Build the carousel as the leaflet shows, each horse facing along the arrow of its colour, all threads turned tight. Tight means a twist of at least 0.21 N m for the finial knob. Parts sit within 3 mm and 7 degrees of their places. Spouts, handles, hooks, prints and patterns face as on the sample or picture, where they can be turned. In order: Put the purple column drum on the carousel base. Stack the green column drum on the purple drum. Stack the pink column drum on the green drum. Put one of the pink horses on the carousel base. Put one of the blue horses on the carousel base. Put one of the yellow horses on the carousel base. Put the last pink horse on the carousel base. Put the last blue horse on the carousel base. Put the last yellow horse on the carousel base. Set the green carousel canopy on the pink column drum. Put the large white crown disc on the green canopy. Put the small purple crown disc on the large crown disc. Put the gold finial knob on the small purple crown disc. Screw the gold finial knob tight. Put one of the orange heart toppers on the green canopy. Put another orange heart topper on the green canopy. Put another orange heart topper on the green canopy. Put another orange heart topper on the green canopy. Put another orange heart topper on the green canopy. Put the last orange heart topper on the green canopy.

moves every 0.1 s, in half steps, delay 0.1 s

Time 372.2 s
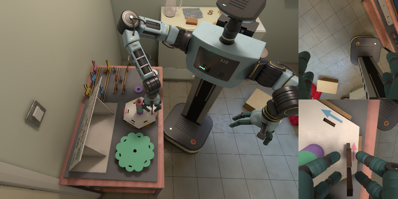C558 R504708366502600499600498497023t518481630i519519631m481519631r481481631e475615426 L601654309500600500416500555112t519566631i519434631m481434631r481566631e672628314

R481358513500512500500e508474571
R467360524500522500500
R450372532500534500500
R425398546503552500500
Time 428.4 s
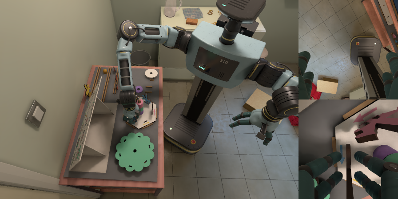C558 R476713352502600501553498585021t518481630i519518631m481519631r481482631e474621418 L601654309500600500416500555112t519566631i519434631m481434631r481566631e672629314

R500398503e502470528
R490374510500494500500e504466538
R477364517501486499500
R454366531503472500500
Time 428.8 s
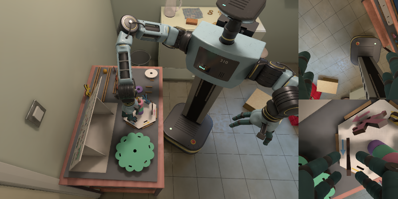C558 R476699352502600501553498585022t518481631i519519631m481519631r481481631e475617423 L601654309500600500416500555112t519566631i519434631m481434631r481566631e672628314

R434368542504458499500
R416370551506444500500
R407370557507434499500
R403374561507428499500e503490525
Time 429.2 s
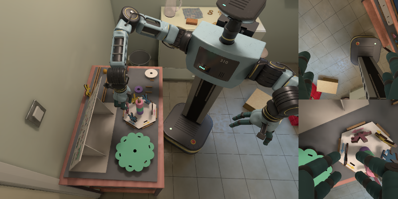C558 R467678357502600503535497594022t518481631i519519631m481519631r481481631e475613431 L601654309500600500416500555112t519566631i519434631m481434631r481566631e672628314

R403382561507424499500e503494517
R400404564507418501500
R395426567508410503500
R386454572508402503500
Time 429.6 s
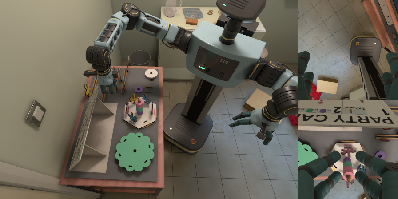C558 R451659367501600506494494600022t518481631i519519631m481519631r481481631e476611436 L601654309500600500416500555112t519566631i519434631m481434631r481566631e672628314

R380478575508396506500
R382504576508398506500
R387526574507404507500
R397560567506414506500
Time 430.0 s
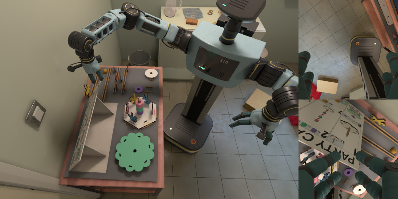C558 R432654378495600508443491582022t518481631i519519631m481519631r481481631e475613438 L601654309500600500416500555112t519566631i519434631m481434631r481566631e672628314

R406590561504424507500
R412616556503432506500e483554522
R416630554503438506500e484554518
R422632551501444507500e484544507
